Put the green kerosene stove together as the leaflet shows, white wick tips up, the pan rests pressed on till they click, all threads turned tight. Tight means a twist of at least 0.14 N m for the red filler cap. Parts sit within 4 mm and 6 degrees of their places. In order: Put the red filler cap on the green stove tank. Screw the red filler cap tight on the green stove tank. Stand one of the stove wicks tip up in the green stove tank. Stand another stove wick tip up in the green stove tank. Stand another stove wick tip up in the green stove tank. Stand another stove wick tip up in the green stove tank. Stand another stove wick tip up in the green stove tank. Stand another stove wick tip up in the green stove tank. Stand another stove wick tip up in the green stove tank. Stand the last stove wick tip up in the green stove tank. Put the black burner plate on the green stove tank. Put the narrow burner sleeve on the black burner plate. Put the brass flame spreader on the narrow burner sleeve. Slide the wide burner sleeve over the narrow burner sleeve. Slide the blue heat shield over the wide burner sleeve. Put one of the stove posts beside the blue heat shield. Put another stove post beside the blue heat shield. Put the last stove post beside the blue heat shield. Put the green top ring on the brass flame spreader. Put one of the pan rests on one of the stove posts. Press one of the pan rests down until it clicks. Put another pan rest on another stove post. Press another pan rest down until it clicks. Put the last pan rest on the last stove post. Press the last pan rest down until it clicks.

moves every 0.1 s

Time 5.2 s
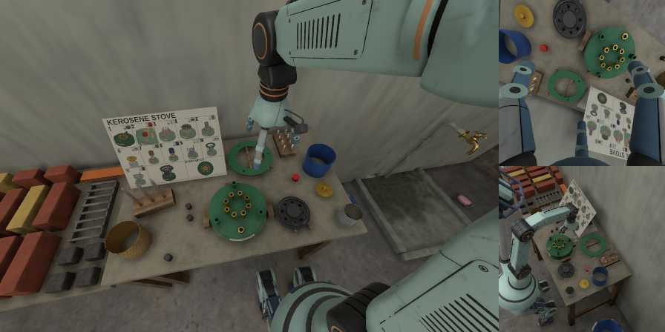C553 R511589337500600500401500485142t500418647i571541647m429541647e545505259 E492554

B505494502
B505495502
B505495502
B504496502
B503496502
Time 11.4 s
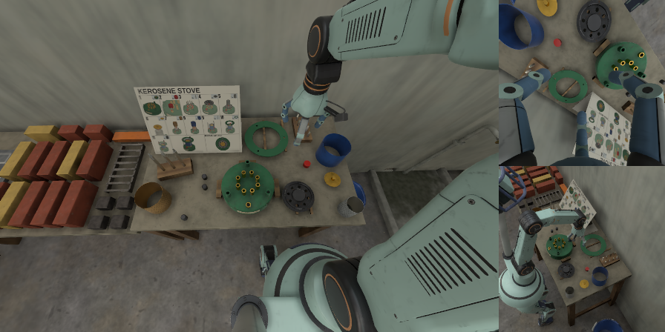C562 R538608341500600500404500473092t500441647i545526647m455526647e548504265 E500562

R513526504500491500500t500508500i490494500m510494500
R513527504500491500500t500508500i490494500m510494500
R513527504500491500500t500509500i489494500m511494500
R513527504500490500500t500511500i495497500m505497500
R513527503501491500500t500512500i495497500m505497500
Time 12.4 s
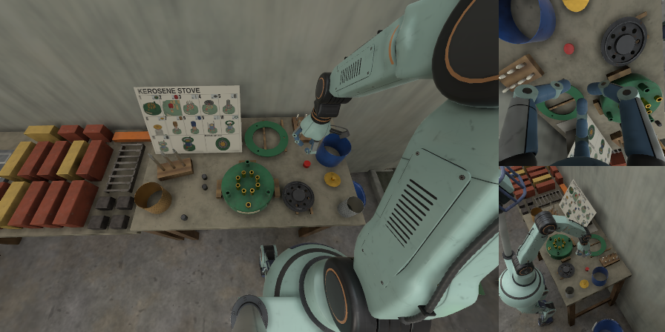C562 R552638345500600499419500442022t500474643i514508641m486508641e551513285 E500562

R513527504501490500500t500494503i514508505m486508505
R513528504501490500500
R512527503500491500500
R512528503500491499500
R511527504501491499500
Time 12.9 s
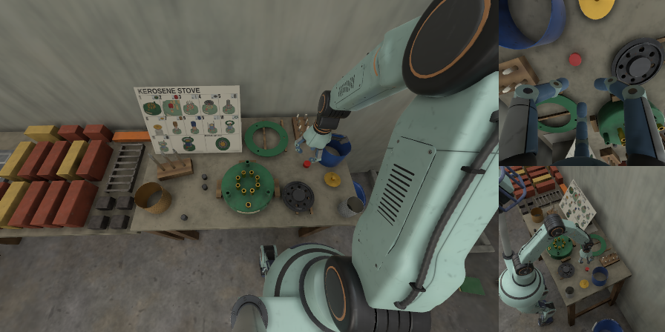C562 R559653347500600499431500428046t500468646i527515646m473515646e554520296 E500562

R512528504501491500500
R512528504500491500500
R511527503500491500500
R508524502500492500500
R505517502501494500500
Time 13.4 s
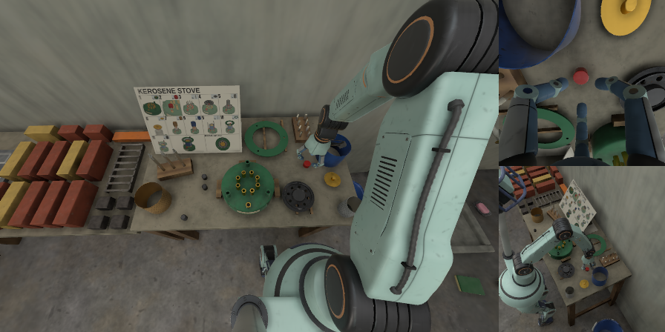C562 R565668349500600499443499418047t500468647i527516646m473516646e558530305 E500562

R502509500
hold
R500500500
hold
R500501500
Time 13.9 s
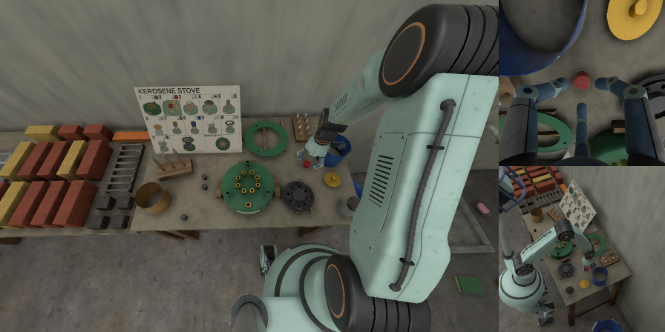C562 R565670349500600500446500416047t500468647i527516646m473516646e559531307 E500562

R501504500
R501508500
R501513500
R500516501t500506500i496497500m504497500
R500515501t500502500i499499500m501499500
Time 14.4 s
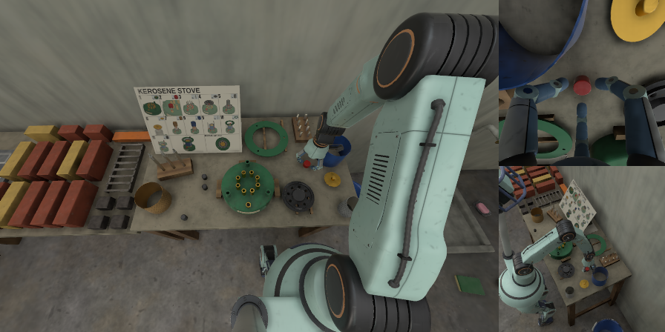C562 R566676349500600500446500416046t500469647i527515646m473515646e559535310 E500562

R500511500t500505498i493496498m507496498
Rt500505500i496498500m504498500
Rt500504501
R500500500i498499501m502499501
Rt500504501i497498501m503498501
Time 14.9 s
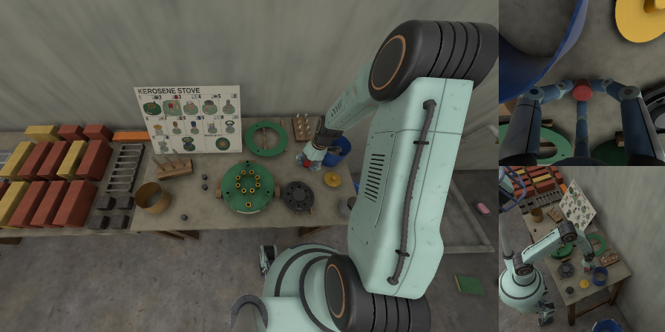C562 R566678349500600500446500416033t500476647i522512646m478512646e560537311 E500562

Rt500504500i497498501m503498501
Rt500505498i496498498m504498498
Rt500508496i490495495m510495495
Rt500511494i486492492m514492492
R500499500t500512494i485491492m515492492
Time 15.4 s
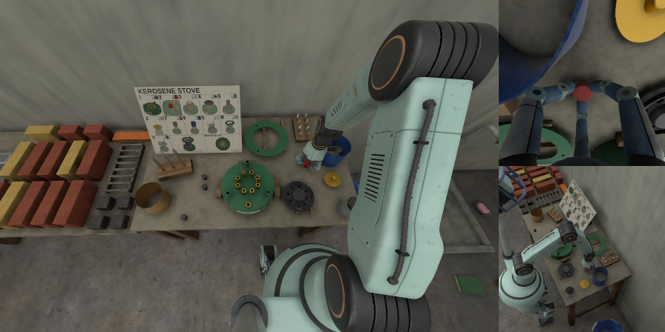C562 R566678349500600500446500416027t500480646i519511646m481511646e560537311 E500562

R500493500t500511495
R498486499499499500500
R490479492499494500500m514492493
R481475485500488500500
R471474477500484500500
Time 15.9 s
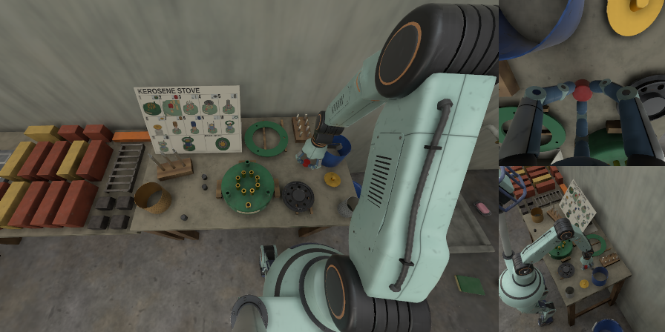C562 R562670346500600500454500411026t500480646i519511646m481511645e557530306 E500562

R464476472500482500500
R460479470500481500500
R460481469499481500500
R459482469499481500500
R458484468499481500500
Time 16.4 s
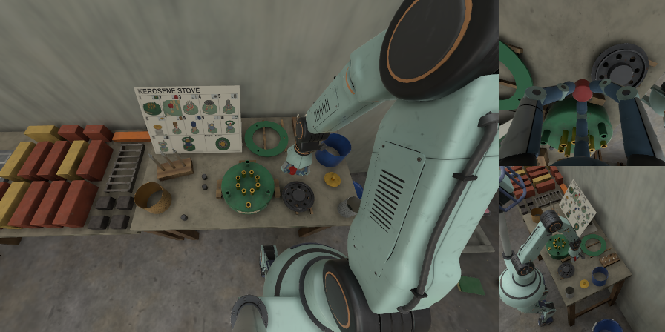C562 R541658330501600500487500401026t500480646i519511646m481511645e545517292 E500562

R458486468499482501500
R458487468499481501500
R458489468499481501500
R457491468500481501500
R457493468500482501500
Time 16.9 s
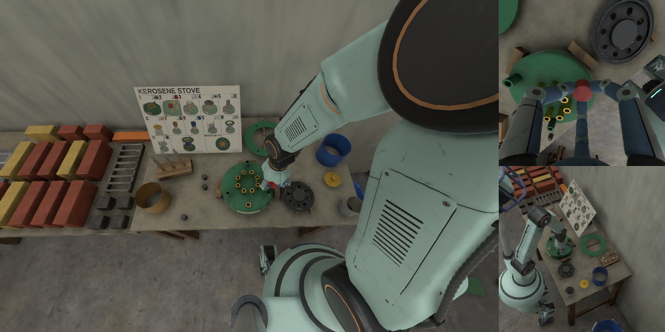C562 R518652313501600500522500402026t500480646i519511646m481511645e536511279 E500562

R457497467499482501500
R459505469499482500500
R464512473499483500500
R476515483499488501500
R489515492499493501500
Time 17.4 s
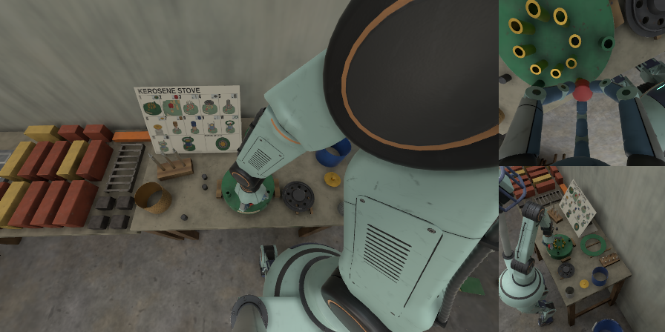C562 R499655298501600500551499414026t500480646i519511646m481511645e525512276 E500562

R497509498499496501500
R499503500
hold
hold
R499504499
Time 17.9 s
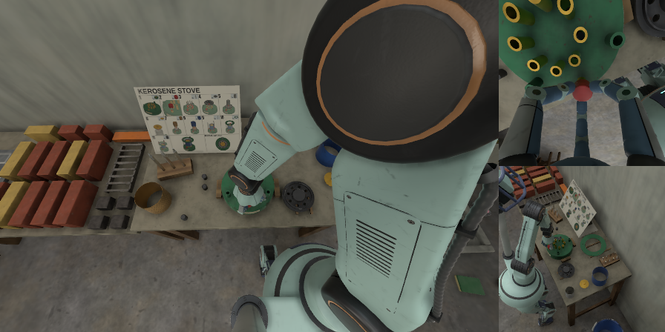C562 R498657297500600499554499416026t500480646i519511646m481511645e523513278 E500562

R499507499501500500500
R499509499
R499509499
R499508500
R500506500
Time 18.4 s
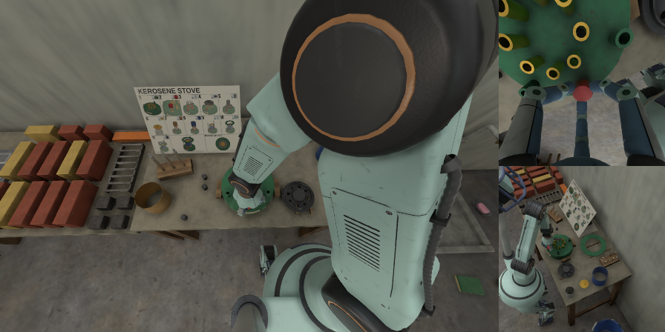C562 R497661297500600500554500416026t500480646i519511646m481511645e520516280 E500562

R500504500
Rt500510496i484492492m515493493
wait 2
R500500500t500505498i492496497m507496497
R500499500t500500499i500499500m500499500
R500497500t500498500i502501500m498501500
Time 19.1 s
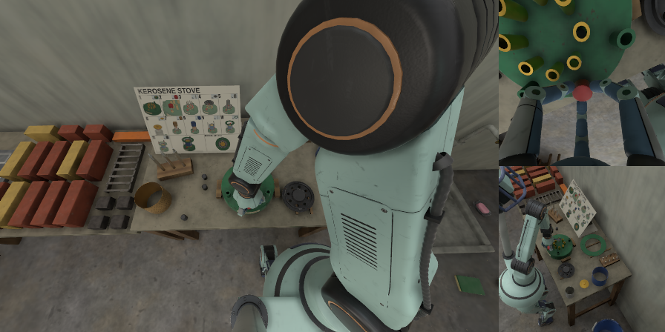C562 R497662297500600500554500416029t500478646i520511646m480511646e519516281 E500562

R500496500500497500500t500498500i502501500m498501500
R500497500500483500500
R500498500500470500500t500499500
R500499500500477500500t500498500m499501500
R500500500500491500500t500497500i501501500
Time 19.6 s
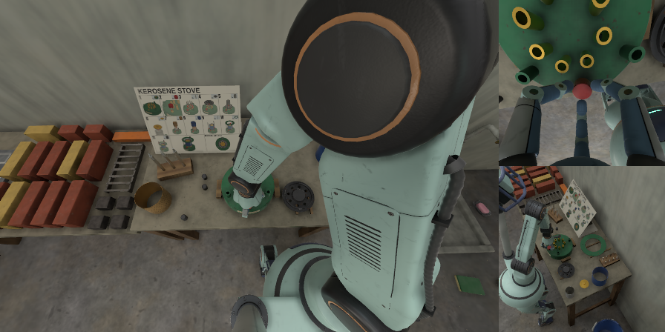C562 R497661297500600500576500435032t500476646i521512646m479512646e520516280 E500562

Rm499501501
Rt500498501m499501501
hold
R500501500
Ri501501501
hold
Rt500506500i496498501m504497500
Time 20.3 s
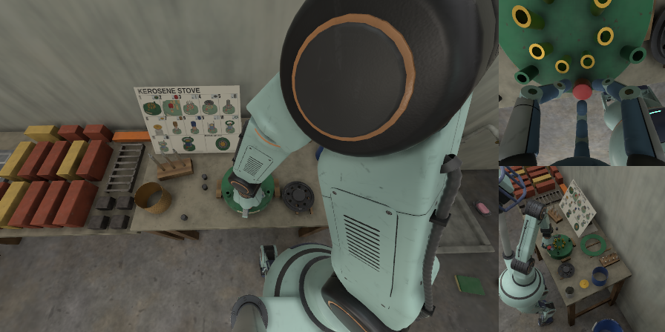C562 R497661297500600500577500436037t500473647i523513647m478513647e520516280 E500562

R500501500
Rt500503500i497498500m502499500
Rt500507497i490494496m509495496
R500501500500503500500t500512494i484491491m516491492
R500501501500521501500t500514494i482490491m518490491
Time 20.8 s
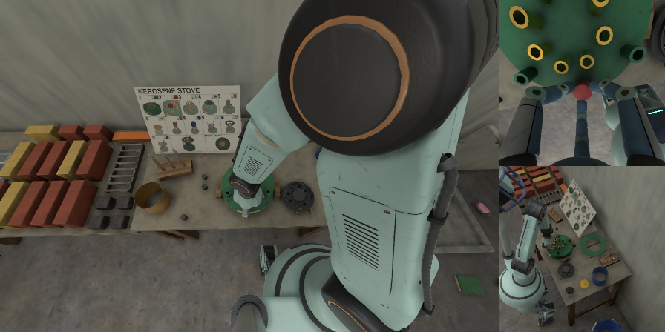C562 R497661297500600500573500432026t500480646i519511646m481511646e520516280 E500562

R500500501500541501500t500514493i481489489m519489489
R500500500500551500500t500517492i478487487m522487487
R500500500500552500500t500518491i475486485m524485485
R500500500500553500500t500519490i474486483m525485484
R500500500500552500500
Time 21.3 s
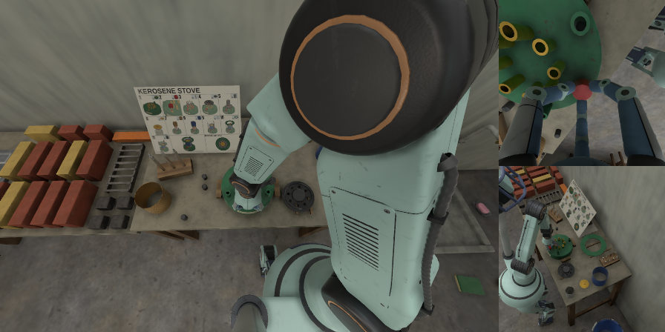C562 R497662297500600500488500401025t500480646i519510646m482510646e520516280 E500562

R500500500500552500500i474486484m524486485
R500500500500552500500
R500500500500552500500t500520490i473486483m525485484
R500500500500553500500
R500500500500552500500
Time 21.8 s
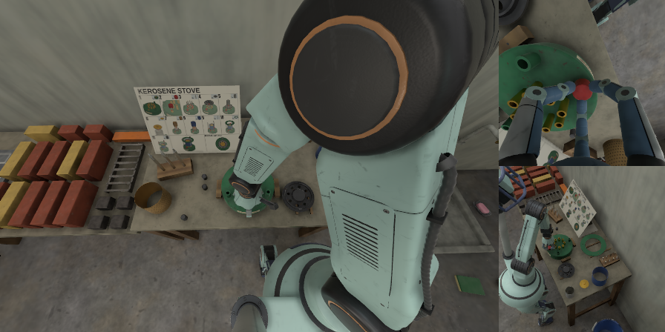C562 R497662297500600500411500455025t500480646i519510646m482510646e520516281 E500562

R500500500500552501500
R500500500500551501500
R499500500500552500500
R499500500500553500500
R499500500500553500500t500519490i473488484m523484485
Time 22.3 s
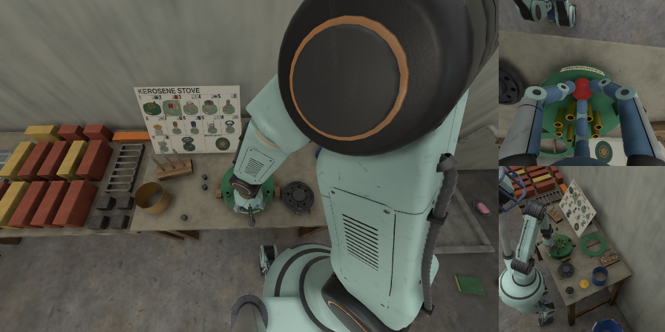C562 R497662297500600501412500548025t500480646i519510646m482510646e520516280 E500562

R499500500499553500500
R499500500500552501500
R500500500500553501500
R500500500500552501500
R499500501500553501500
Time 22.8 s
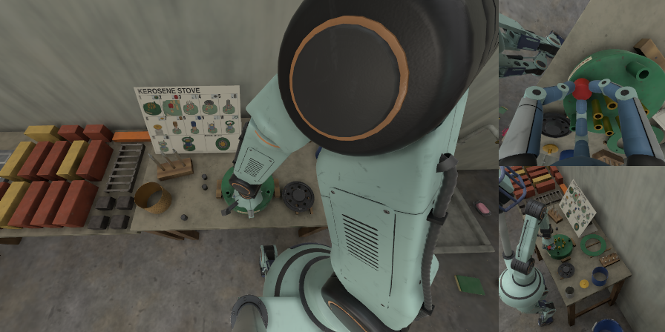C562 R497662297500600501491499600025t500480646i518510646m482510646e520516280 E500562

R499500501500552501500
R499500501500551500500
R500500501500551500500
R500500501500552501500
R500500501500553501500i475489485
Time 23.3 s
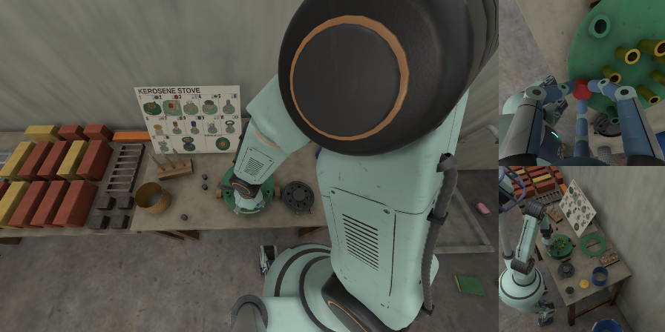C562 R497662297500600501571500571025t500480646i519508646m482511646e520516281 E500562

R500500501500552500500
R500500501500552500500
R500500501500552500500
R500500501500549500500t500514494i481492490m518488490
R500500500499531501500t500505498i493497497m507496497
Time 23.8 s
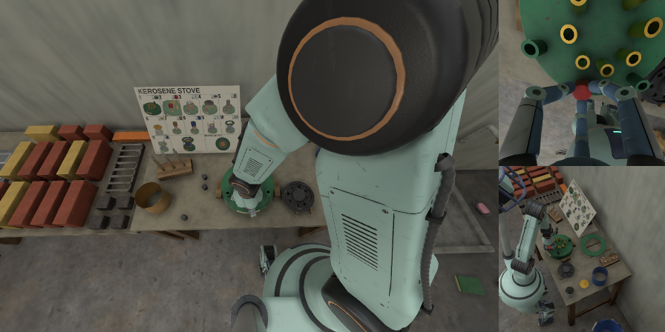C562 R497662297500600501597500478026t500480646i518510646m481511646e520516281 E500562

R500499500t500499500i501500500m499500500
R500497500500502500500t500497500i503501500m498501500
R500496500500496499500t500497500m497501500
R500497500500478500500
R500499500500459500500t500498500i502501500
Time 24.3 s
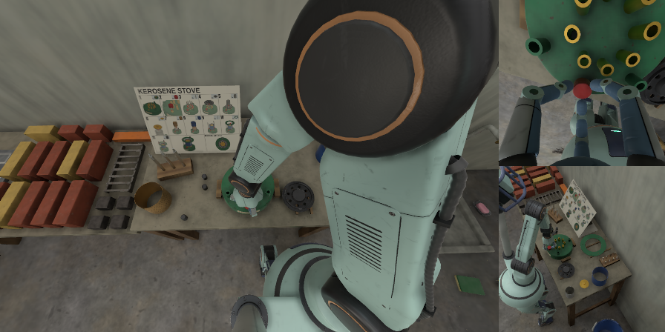C562 R497660297500600500600500495033t500476646i521511646m478512647e521515280 E500562

R500500500500450500500t500498500i502502500m499501500
R500500500500447500500
R500500500500448500500
R500500500500447500500
R500500500500447500500
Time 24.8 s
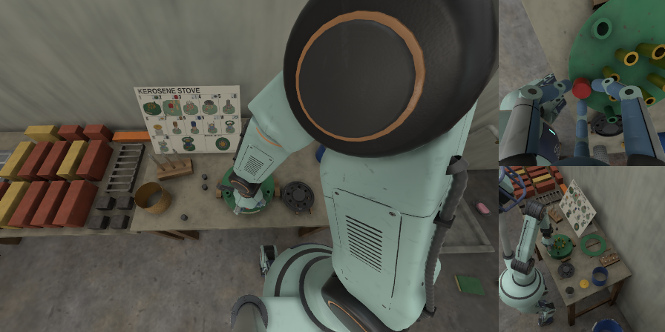C562 R497660297500600500560500580036t500474646i522513646m478513647e521515280 E500562

R500500500500449500500
R500501500500448500500t500499500
R501501500500448500500
R501500500500448500500
R500499500500448500500
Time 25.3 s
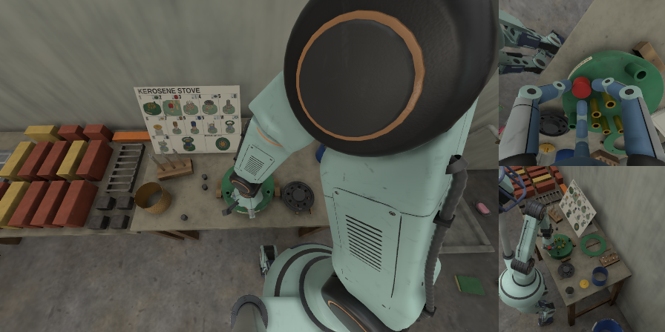C562 R497661297500600500468500595037t500473646i523513646m478513647e521515280 E500562

R500500500500447499500
R500500500501448499500
R500500500500448500500
R500500500500447500500
R500500500500447500500
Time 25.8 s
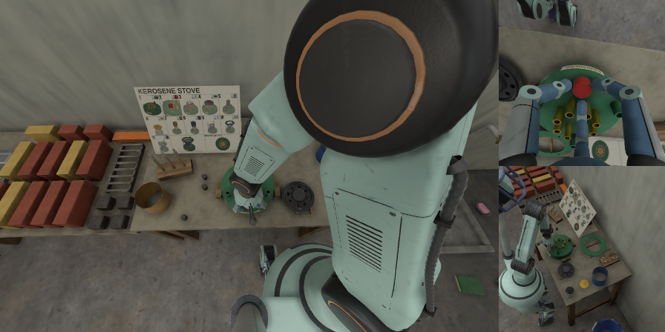C562 R497661297500600501403500526036t500473646i523513646m478513646e521515280 E500562

R500500500500448500500
R500500500500448500500
R500500500500449499500
R500500500500448499500
R499500501500447500500
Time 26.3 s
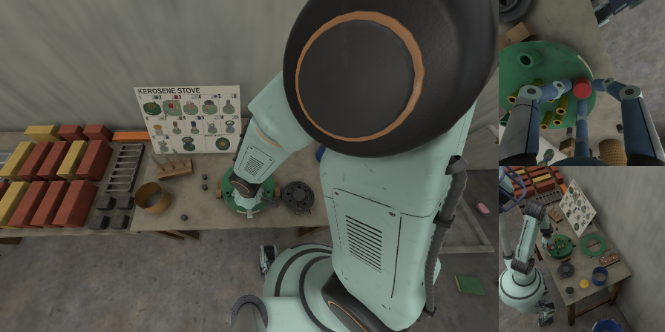C562 R497661297500600500424500435036t500473646i523513646m478513646e521515280 E500562

R500500501500448500500
R500500500500448500500
R500500500500448500500
R500500500500448500500
R500500500500448500500
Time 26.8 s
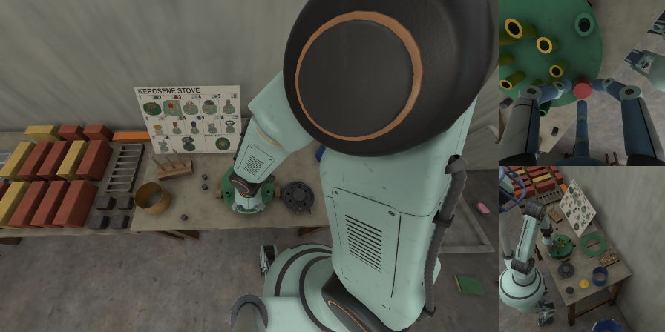C562 R497661297500600500512500401036t500473646i523513646m478513646e521515280 E500562

R500500500500448500500
R500500500501447500500
R500500500501451500500
R500500500500470500500
R500500500500489500500
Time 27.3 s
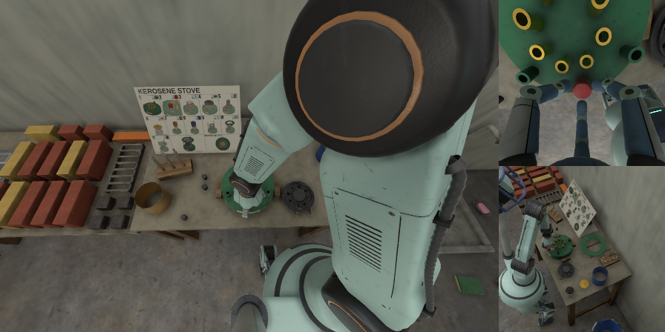C562 R497661297500600500577500436036t500473646i523513646m478513646e521515280 E500562

hold
hold
R500501500
R500503500
hold
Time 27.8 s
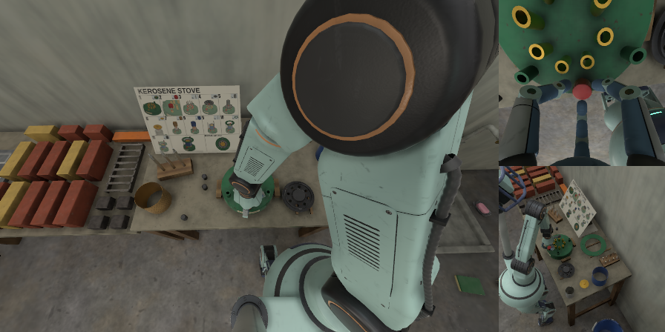C562 R497661297500600501577501436036t500473646i523513646m478513646e520516280 E500562

R500501500t500504500i496498500m504498500
R500501499
Rm504498500
Rt500499500i499500500m501499500
R500500501500503500500t500506498i490495496m510494496
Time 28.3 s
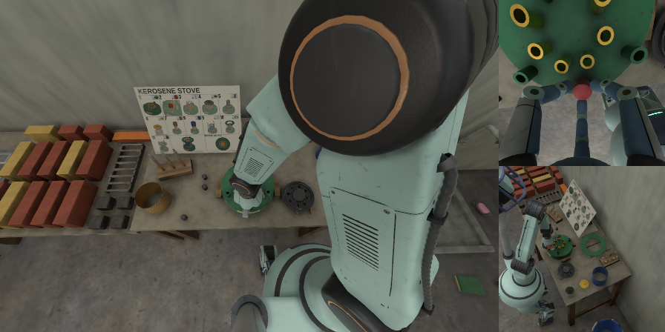C562 R497662297500600501577501436030t500477646i520512646m480512647e520516280 E500562

R500500501500521500500t500517492i478488487m522487487
R500500500500541500500t500525486i468482477m532481476
R499500500500551500500t500523487
R500501500500553500500i470483479
R500503501500552501500t500516492i475486483m525485482
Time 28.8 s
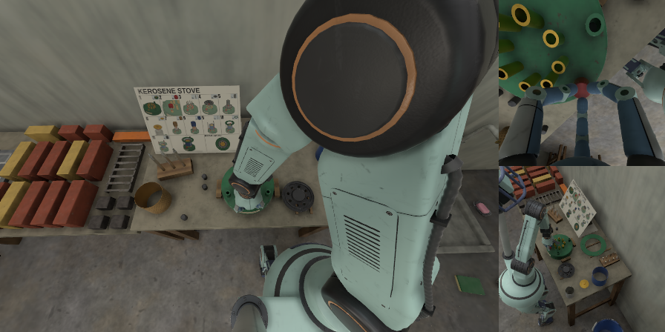C562 R497661297500600501517501402018t500484643i516508644m485510644e520516280 E500562

R500503501500552500500t500516491m526484481
R500503502499552500500t500517491i474485482
R500503501499552501500t500518490i473485481m527483480
R500503501500553501500
R500503501500552500500
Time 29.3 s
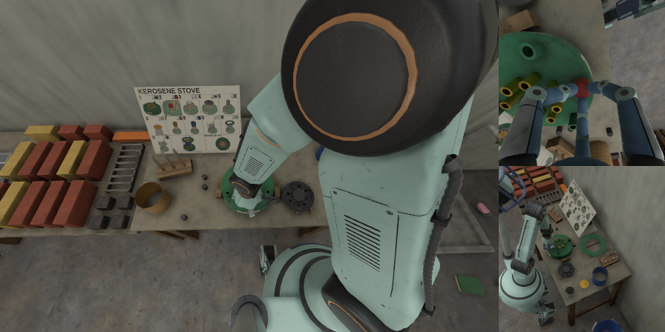C562 R497661297500600500422500438018t500484643i516508644m485510644e520516280 E500562

R500503501500553500500
R501503501500552500500
R501503500500552500500
R501503500500552500500
R501503500500552501500
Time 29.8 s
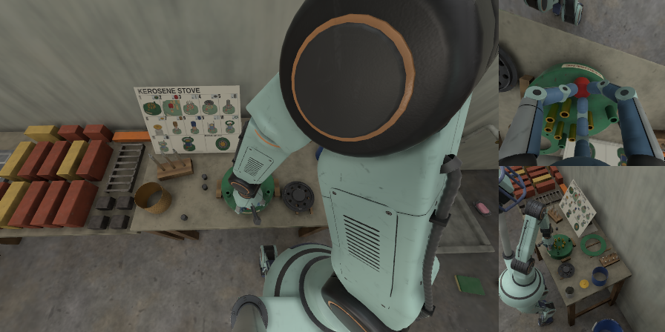C562 R497661297500600501404500529018t500484643i516508644m485510644e520516280 E500562

R501503500500553501500
R501503500500553500500
R500503500500552500500
R500503499500552500500
R500502499500552501500
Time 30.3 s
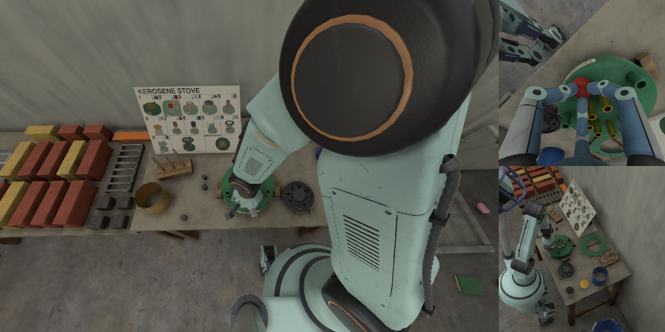C562 R497661297500600500472500596018t500484643i515509644m485510645e520516280 E500562

R500502499500553501500
R500502499500552500500
R500502499500552500500
R499502499500552500500
R499502499500553501500
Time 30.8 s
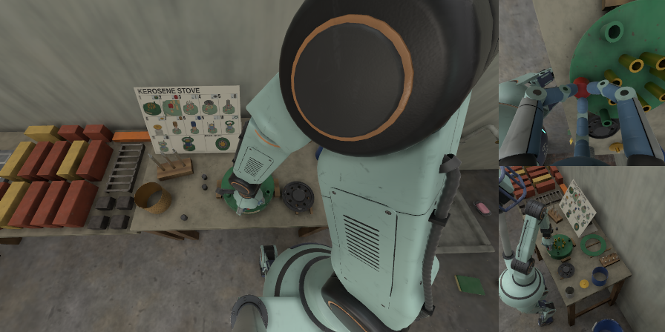C562 R497661297500600500556499583018t500484643i516509644m485510645e520516280 E500562

R499502500500552501500
R499502500500552500500
R499502500500552500500
R499502500500553501500
R499502500500548501500t500517491
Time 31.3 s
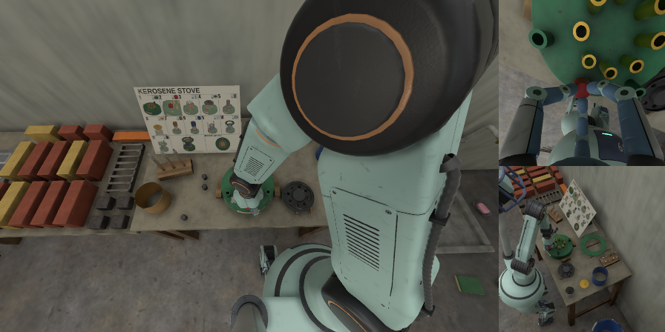C562 R497661297500600500600500492018t500484643i516508644m485510644e520516280 E500562

R499501500500530500500t500511495i480489488m520487487
Rt500499500i495498497m505496497
R499499501500502500500t500491503i506504502m493503502
R499497501500496500500t500489504i508505503m491504502
R498498500500478500500t500489504i509506503m490504503
